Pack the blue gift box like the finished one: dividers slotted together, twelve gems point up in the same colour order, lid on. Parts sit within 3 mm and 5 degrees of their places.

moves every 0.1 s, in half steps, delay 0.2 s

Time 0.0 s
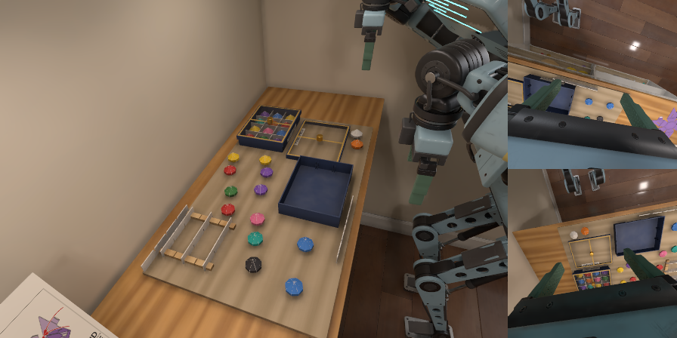C540 R575588467500600500467500406110e614568523 L571604364499600500467500406110e614571304

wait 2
L498502496500502500500
L496506490502504500500
L493508484504506500500e505518488
L489512479506510502500e507524486
L487516477506514502500e505530484
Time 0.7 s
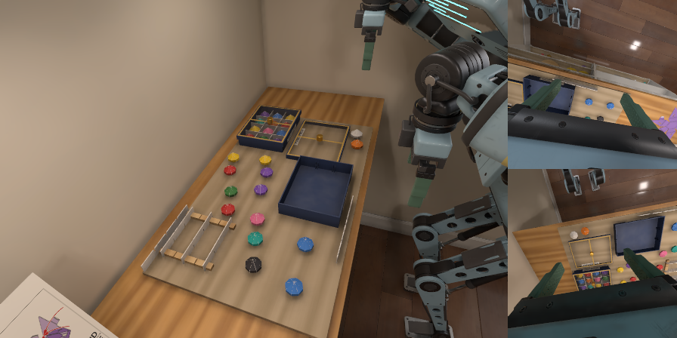C540 R575588467500600500467500406110e614568523 L571605363499600501465501406110e614573304

L487522475506518500500e503536482
L485528473506520502500e499544482
L481534473508524502500e497552480
L481538475508528502500e493554484
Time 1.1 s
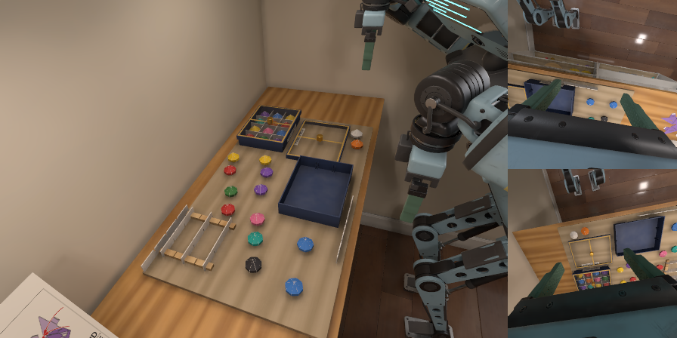C540 R575588467500600500467500406110e614568523 L568609358499600506454505411110e615579300

L479544481506532502500e489556487
L477548489506538502500
L474548497506542502500e472558497
L472550503506544504500e468560502
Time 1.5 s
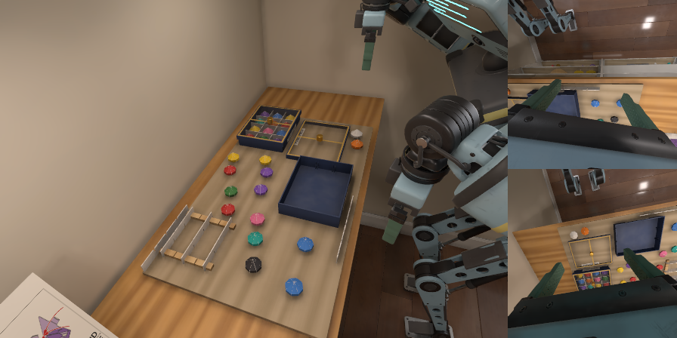C540 R575588467500600500467500406110e614568523 L562619353501599513432510427110e613595296

L473550511504546504500e464556506
L473546521502548504500
L473544529500550504500e453548516
Re502496502 L474540533498552506500e453538522
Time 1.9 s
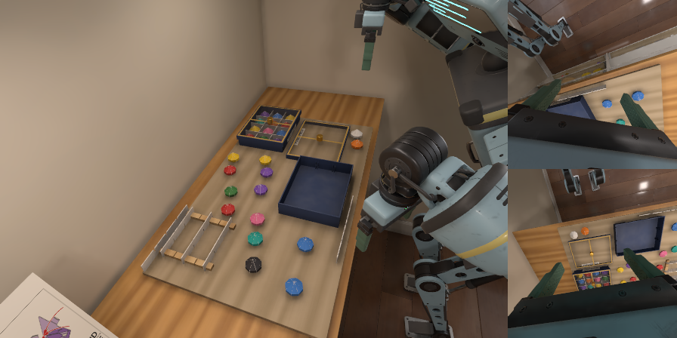C540 R575588467500600500467500406110e614569523 L557629354503599516413510452110e607605296

L474534537496552506500e453530522
L476528539494552508500e449522529
L476524539494548508500e455514528
L480520537494544506500e459510528
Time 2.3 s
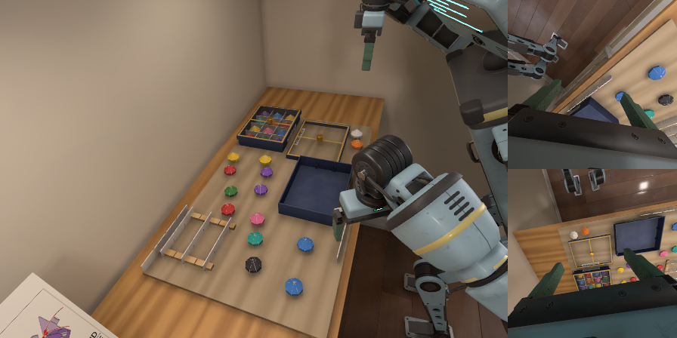C540 R575588467500600500467500406110e614568523 L550638363504599511400505494110e593614303

L482514533492540506500e463506526
L483512529492536506500e467500526
L487508525492530504500e473498521
L491504520494524504500e477496521
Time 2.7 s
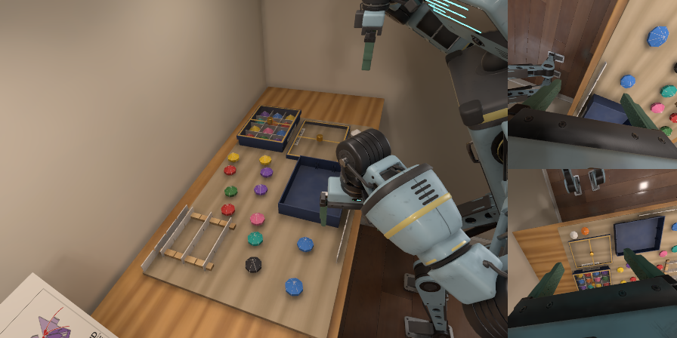C540 R575588467500600500467500406110e614568523 L546641370502600505403501523110e587616308

L493504514496518504500e485496515
L494502510496512502500e489496511
hold
hold
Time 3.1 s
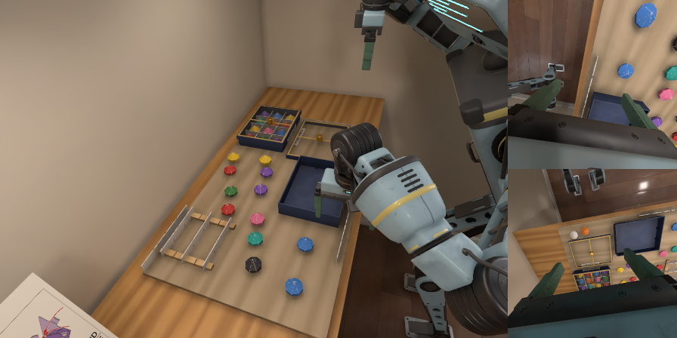C540 R575588467500600500467500406110e614568523 L544642374500600501408500539110e582615312

hold
R489514511500502500500e504502508 L500504500500500500460
R475530525500506500500e509502518 L500508500500500500460
R462548542500508500500e513502527 L500516500500500500460
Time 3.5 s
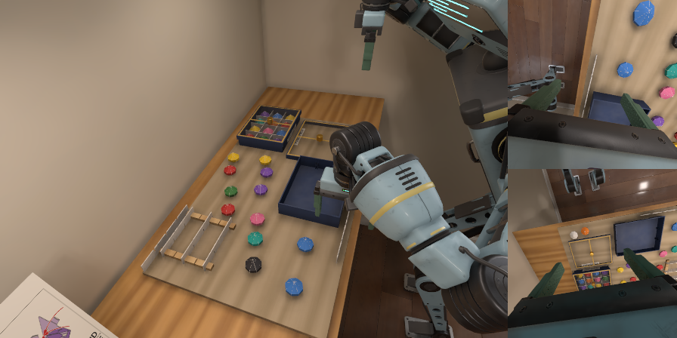C540 R575588467500600500467500406110e614568523 L544642374500600500408500540110e581615313

R452564550500510500500e508514532 L500522500500500500460
R449572553500512500500 L500528500500500500460
R447574553500512500500 L500532500500500500470
R447574553500510502500 L500532498
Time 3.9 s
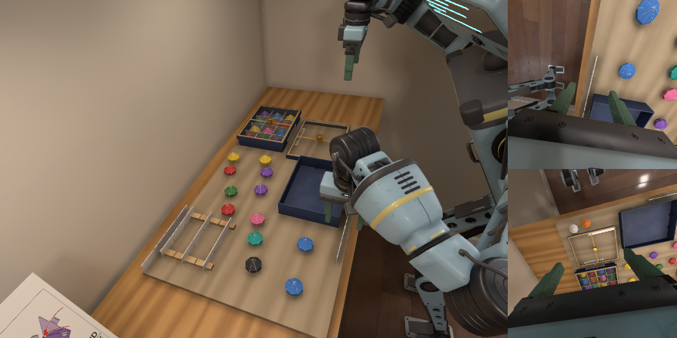C540 R566600476501600500460500408110e616570528 L544646374500600500408500540053e582616312

R449576555500510502500 L500530498
R449574555500512500500 L500524500502500502500
R449574555500512500500 L500518500
R449572553500512502500 L500512500500500500500
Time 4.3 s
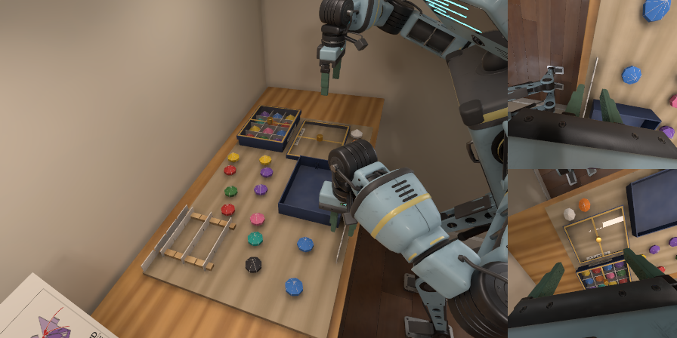C540 R554617488500600500452500412110e614579534 L544653374500600500408500540030e583618311

R449574553500510502500 L500508500
R449574555500510500500 L500504500
R449574553500512500500
R450570548500512502500
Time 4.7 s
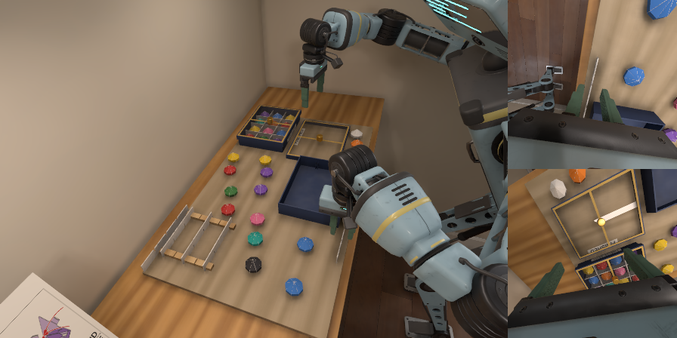C540 R543634500500600500445500416110e611589536 L544656374500600500408500540030e584618310

R456562544502510502500
R468546534
R481528519500504500500
R492512508
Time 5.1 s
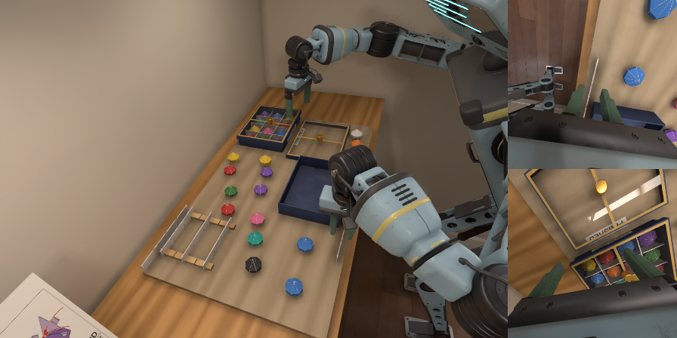C540 R533648511500600500439500421110e607598533 L544656374500600500408500540030e584618310

R498502502
hold
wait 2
R500500500 L502510504
L504520508
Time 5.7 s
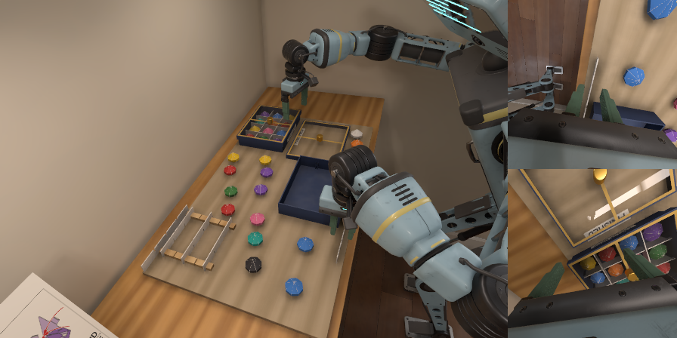C540 R531651512500600500438500422110e606600531 L544656374500600500408500540030e584618310

L506530510500498500500
L506534510
L506528508
L504518506
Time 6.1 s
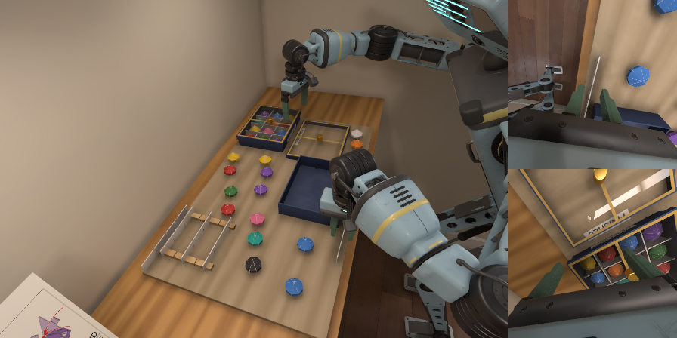C540 R531651513500600500438500422110e606600531 L545660375500600500408500540030e584620310

L502510504
hold
hold
hold
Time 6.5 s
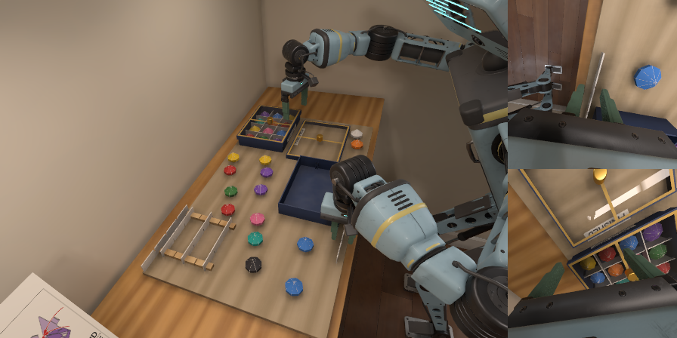C540 R531651512500600500438500422110e606600531 L545664377500600500408500539030e584621311

hold
L500500498500500500470
hold
L500500500
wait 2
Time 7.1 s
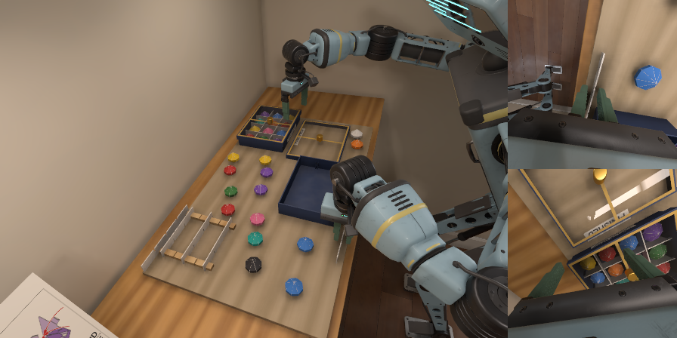C540 R531651512500600500438500422110e606600531 L546664377500600500408500539012e584621310

hold
L500490500
L500472500
L498454508
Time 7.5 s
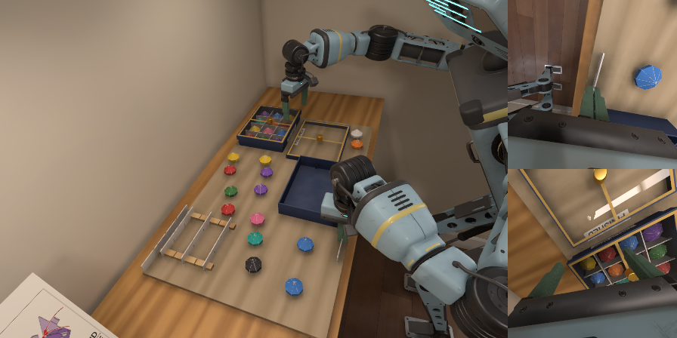C540 R531651512500600500438500422110e606600531 L546664377500600500408500539001e584621310

L495438520e473484523
L492438542
L487452567502500498500
L486472587504498498500e441490567
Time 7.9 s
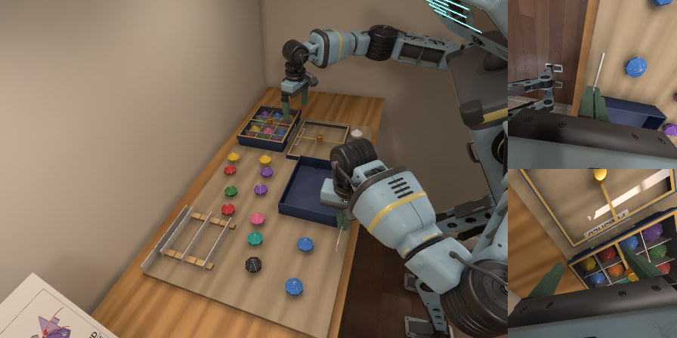C540 R531651512500600500438500422110e606600531 L545653380499600500408499539001e581619313

Re502492500 L485490593504498498500e445486571
L486504587e455484564
L488514577504500500500e465490558
L491516559e476500543
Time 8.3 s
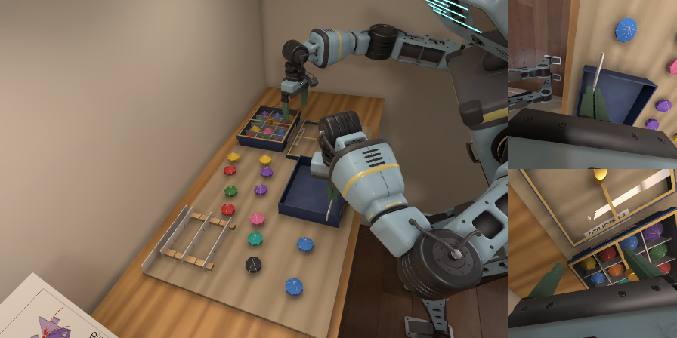C540 R531651513500600500438500422110e606600531 L542648399501600503408500539001e569617327

L494516538502500500500
L497510520
hold
hold
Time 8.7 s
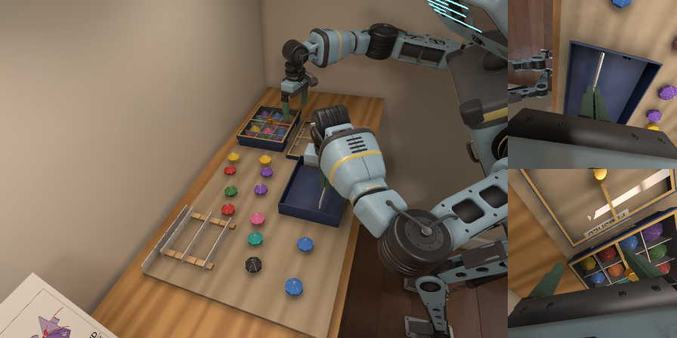C540 R531651512500600500438500422110e606599531 L540651410502600504408500539001e562616338

hold
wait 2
L498504500
L496508498500498502500
L498514498
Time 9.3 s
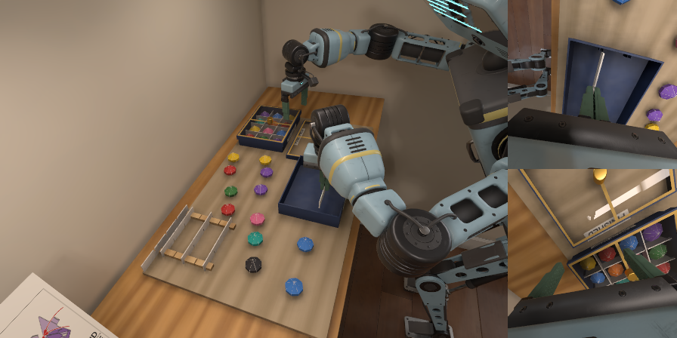C540 R531651512500600500438500422110e606599531 L540651410501600504408500539001e562616337

L500516498
L498512494
L496504490
L498502492496500502500
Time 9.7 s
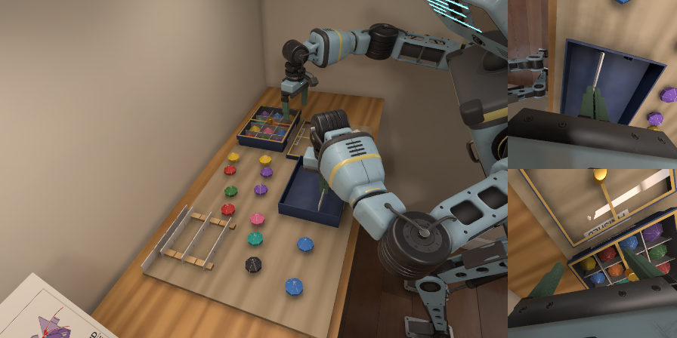C540 R531651512500600500438500422110e606599531 L539654410501600504407499538001e563618337

L500504498492500502500
L500512502494500502500
L500520500
L500522498
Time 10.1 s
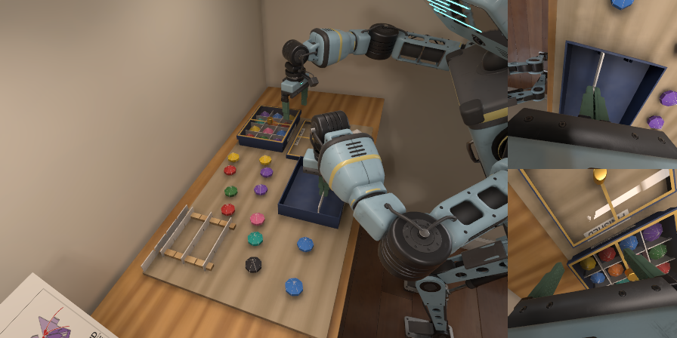C540 R531651512500600500438500422110e606599531 L539655409499600501407499538001e563618337

L500522500
L500522502
L500522502
L500518500
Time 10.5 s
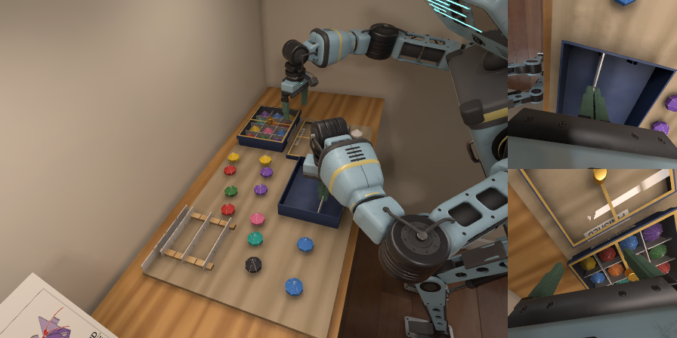C540 R531651512500600500438500422110e606599531 L539660409499600500407499538001e563620337

L500514498
hold
hold
hold
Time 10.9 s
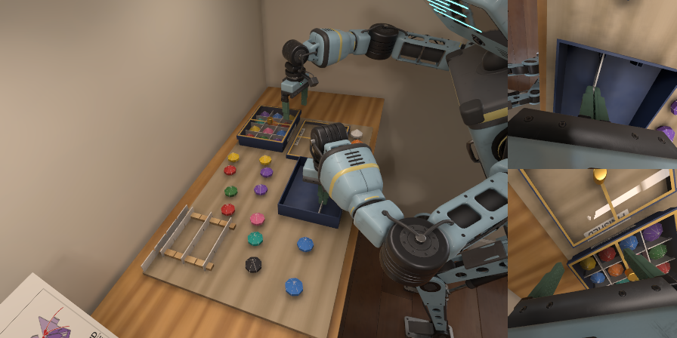C540 R531651512500600500438500422110e606599531 L539663409499600500407499538001e563621336

hold
hold
L500504500500500500529
hold
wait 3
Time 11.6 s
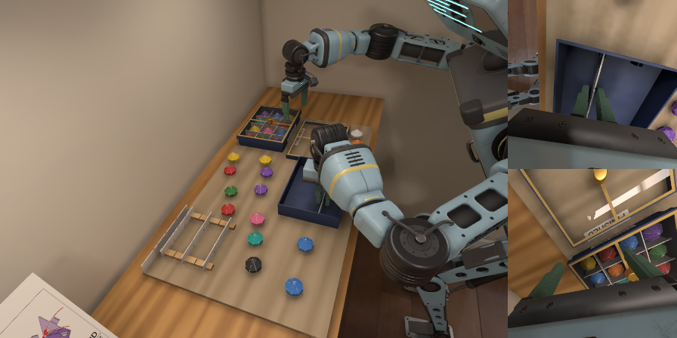C540 R531651512500600500438500422110e606599531 L539664409499600500407499538022e564622336

hold
L500490500
L500472500
L498452500
L496434500
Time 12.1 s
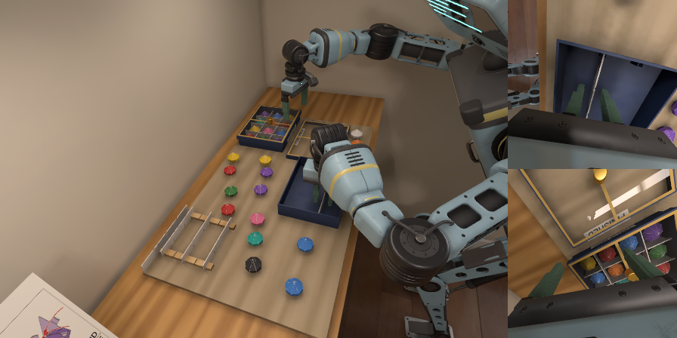C540 R531651512500600500438500422110e606599531 L539663409499600500407499538030e563621336

L482436503e491464512
L456452502498498498500e489458519
L430472501e487464527
L412488504500498500500e486480535
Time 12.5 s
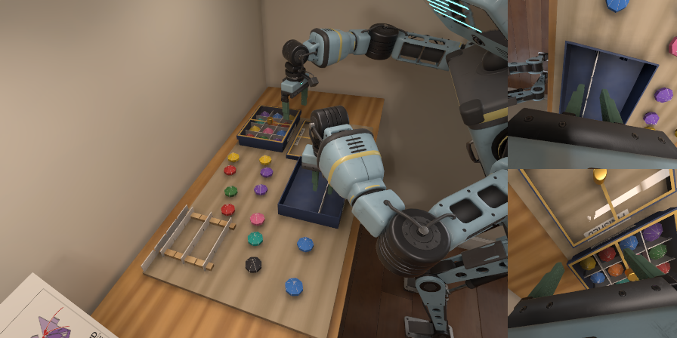C540 R531651512500600500438500422110e606599531 L537650409499600501407498538030e562616338

L404500505500496502500e482492545
L400504505e482494551
L400508505500498502500e483492557
L400508505500496502500
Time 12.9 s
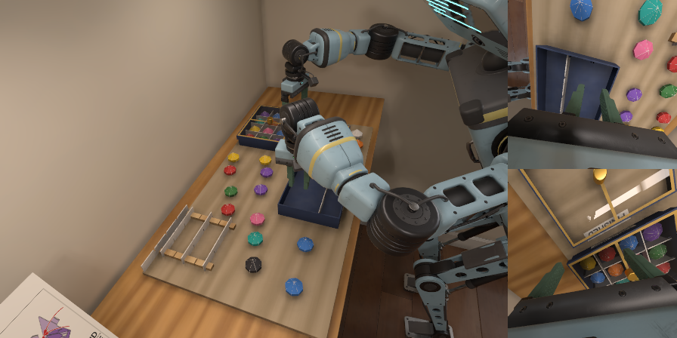C540 R531651512500600500438500422110e606599531 L519646410500600500407500536030e559610346

L406510505
L418508506
L436506503498498502500
L458506502
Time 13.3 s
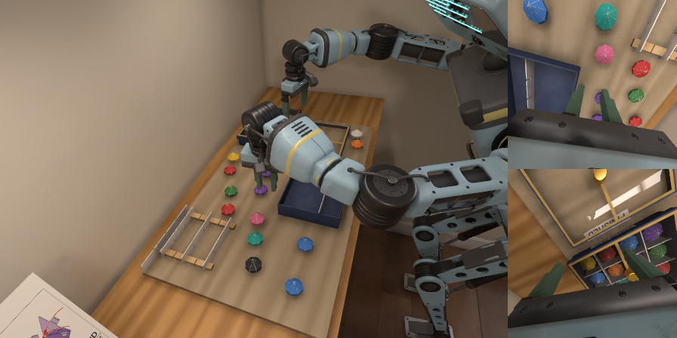C540 R531651512500600500438500422110e606599531 L498648411500600500406500534030e555608361

L478504501
hold
hold
hold
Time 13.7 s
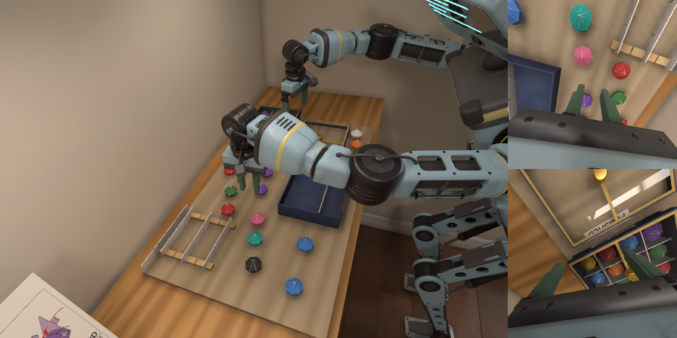C540 R531651513500600500438500422110e606599531 L489649411500600500406500533030e554607373

B501501500
B502504499
B504508499
L498502498 B506512499
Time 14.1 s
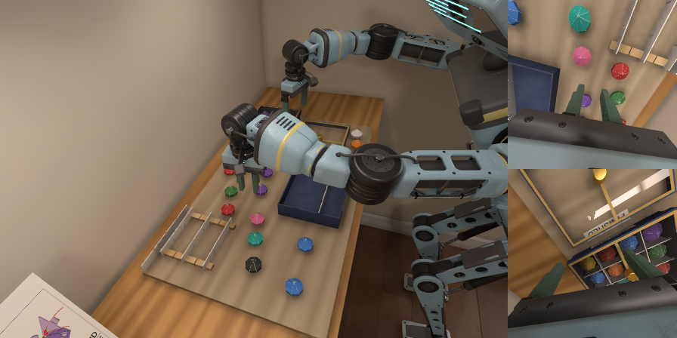C540 R531651512500600500438500422110e605599531 L488649411500600500406500533030e554607373

B508517498
B510520497
B512523497
B514527497
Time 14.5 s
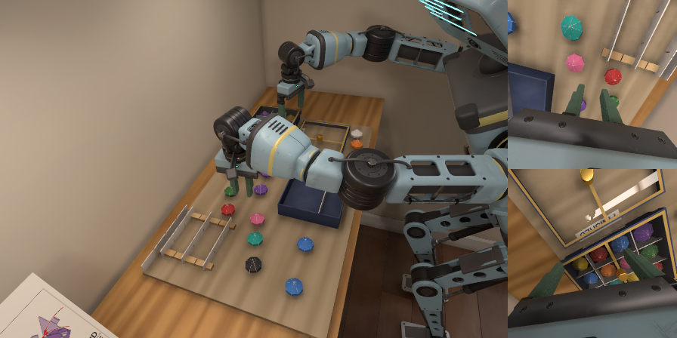C540 R527651508500600500437500422110e602599527 L483649407500600500406500533030e550607369

B515530496
B516532496
B517534496
B518535496
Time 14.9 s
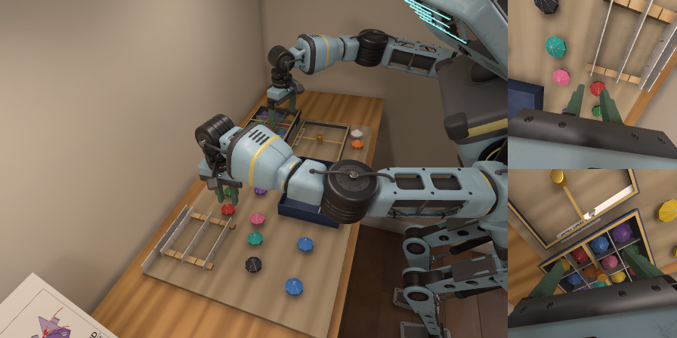C540 R517651500500600500436500423110e594599519 L473649400500600500406500534030e540607362

B518536495
B519537495
B519537495
B518537496
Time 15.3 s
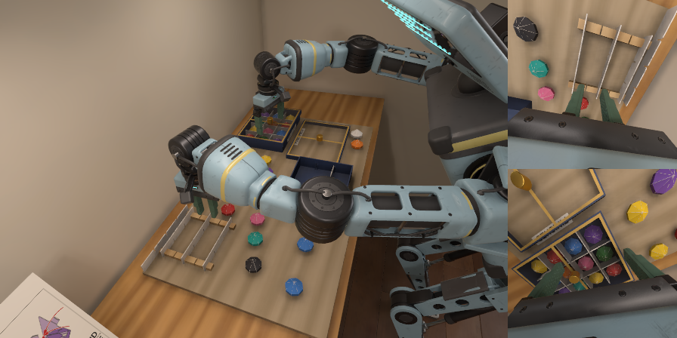C540 R504651489500600500435500424110e579599505 L458649389500600500407500536030e522607349

B518536496
B518534496
B517532496
B515530496
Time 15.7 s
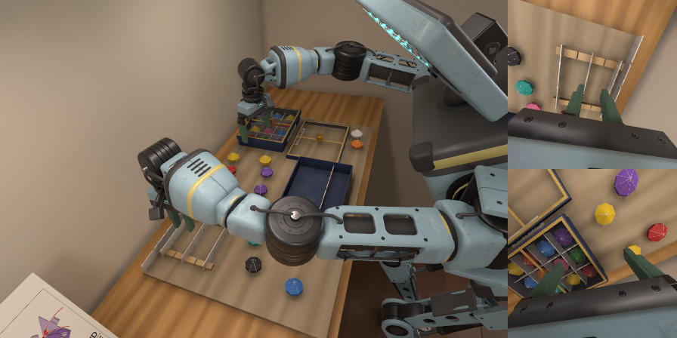C540 R493651480500600500434500425110e570599496 L446649381500600500407500537030e512607341

B514528496
B512525497
B510521497
B509517498
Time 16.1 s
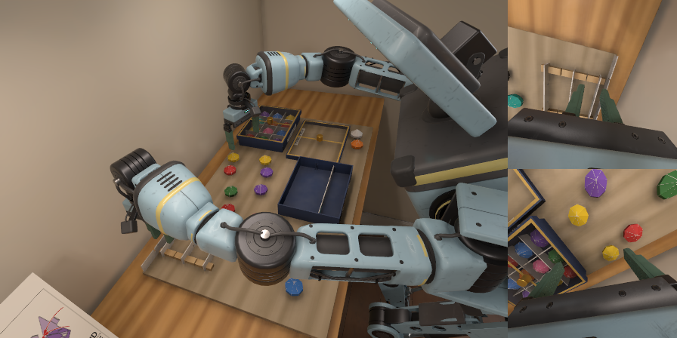C540 R483651472500600500433500425110e560599487 L435649373500600500408500538030e500607332

B507514498
B505510499
B503505499
hold
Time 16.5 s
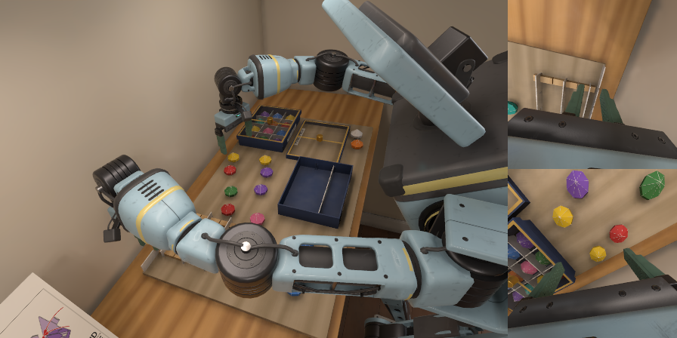C540 R478651468500600500433500426110e554599482 L429649369500600500408500539030e492607327

hold
hold
hold
hold
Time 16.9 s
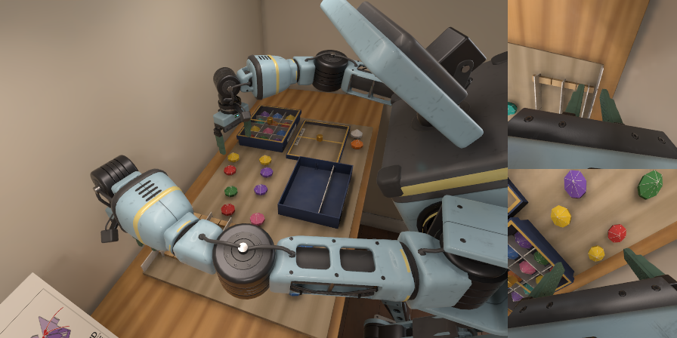C540 R477651468500600500433500426110e553599481 L428649369500600500408500539030e491607327

hold
hold
L495514512
L487528527
L487532529
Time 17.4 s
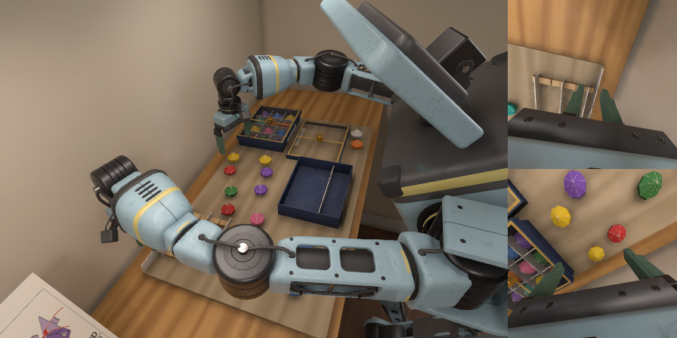C540 R477651467500600500433500426110e553599481 L428649369500600500408500539030e491607327

L491524522500498500500
L494514510
hold
hold
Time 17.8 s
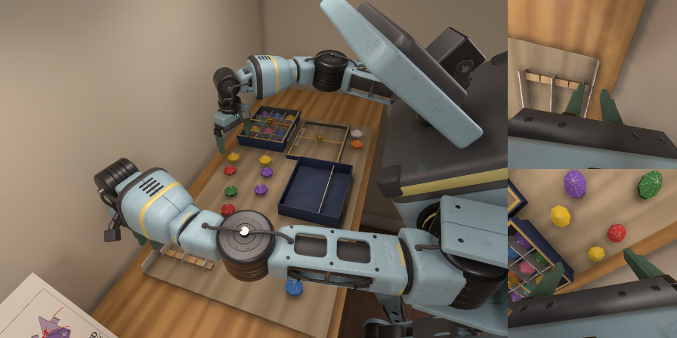C540 R477651467500600500433500426110e553599481 L426655374500600500408500538030e492609336

hold
hold
L502508506
L504520510
L507530514
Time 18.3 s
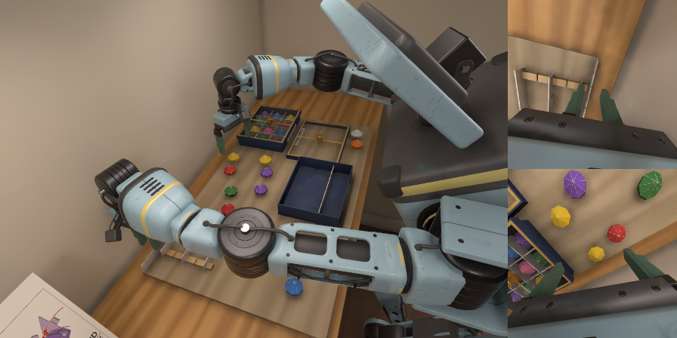C540 R477651467500600500433500426110e553599481 L425656375500600500407500538030e492609337

L509536514
L508530510
L506526508
L504528510
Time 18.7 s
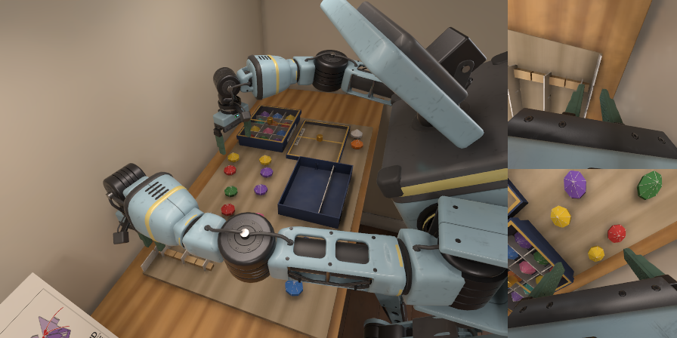C540 R477651467500600500433500426110e553599481 L427660377499600500407499538029e492612336

hold
hold
hold
hold
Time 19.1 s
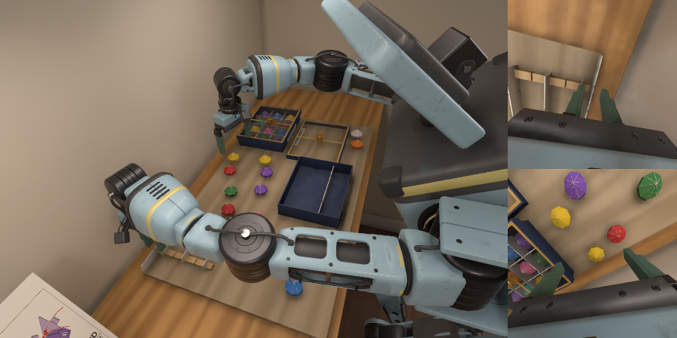C540 R477651467500600500433500426110e553599481 L427661377499600499407500538029e492612337

L502508506
L500492502
L496480494
L493470486
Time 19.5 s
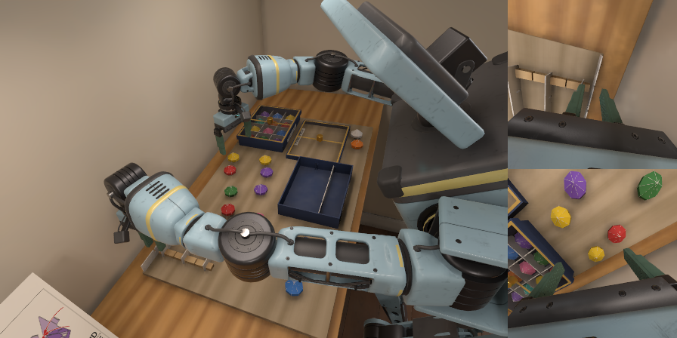C540 R477651467500600500433500426110e553599481 L427660377500600499408501538030e492612337

L495478488502500500500
hold
hold
hold
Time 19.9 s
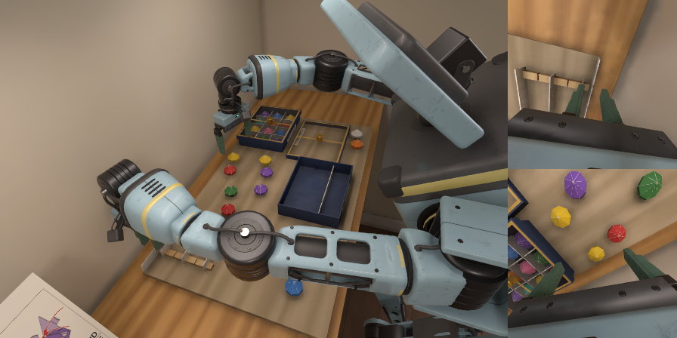C540 R477651467500600500433500426110e553599481 L426656375500600500408500538030e492610336

L500500500
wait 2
L502510506
L505520512
L507530514
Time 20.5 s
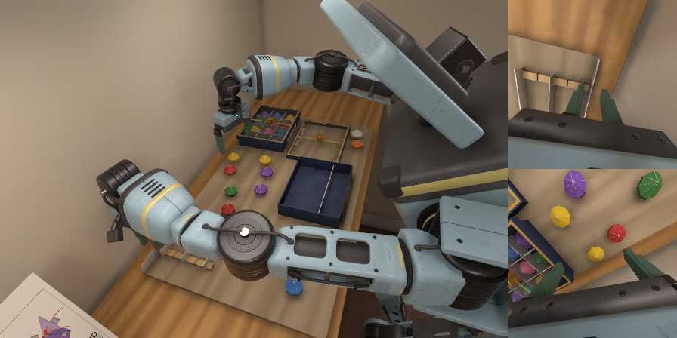C540 R477651467500600500433500426110e553599481 L426656375500600500408500538030e492610336

L507534514
L504530510
L504532510
hold
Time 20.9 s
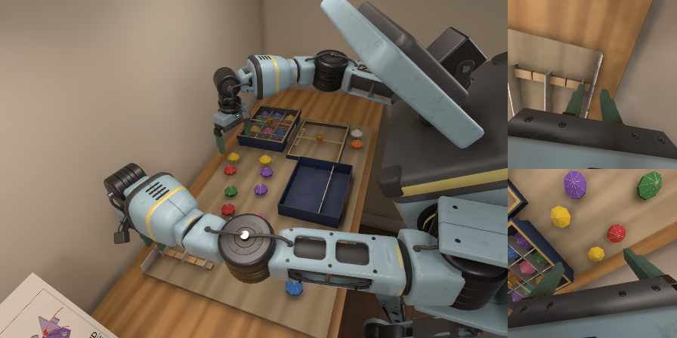C540 R477651467500600500433500426110e553599481 L427660377500600500408500538030e492612337

hold
hold
hold
L500530510
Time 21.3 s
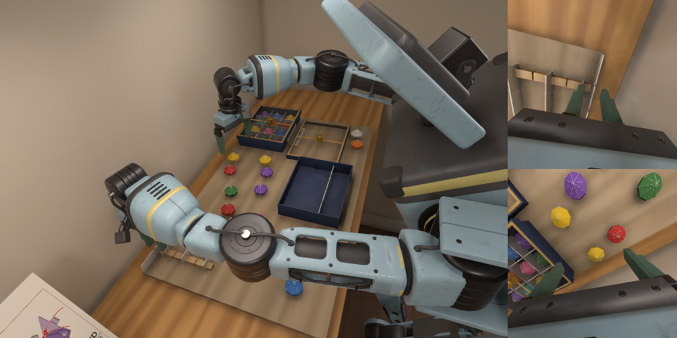C540 R477651467500600500433500426110e553599481 L427661377500600499408500538030e492612337

hold
hold
L500530510504500500470
hold
hold
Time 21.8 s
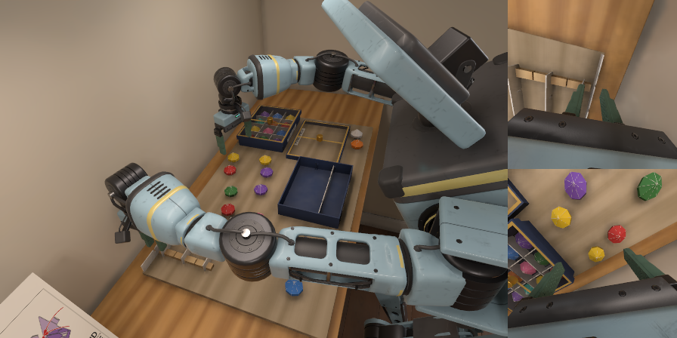C540 R478651467500600500433500426110e553599481 L428661377500600499408501538030e492612338

hold
hold
hold
L502520508
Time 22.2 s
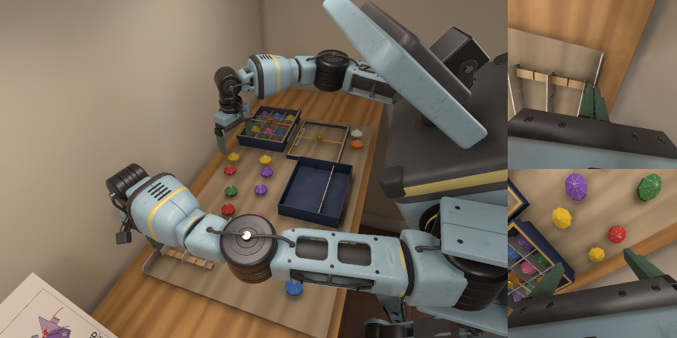C540 R478650467500600500433500426110e553599481 L428661377500600500408500538001e492613337

L504500506
L510472509
L523438511e497468476
L547428516
